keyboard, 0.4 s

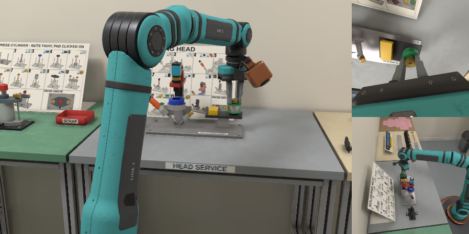R 202 356 1415, 0 100 0, 96 0 28, 25. Camera 468, 0 28 96, 100 0 0

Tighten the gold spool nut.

> r6 z15
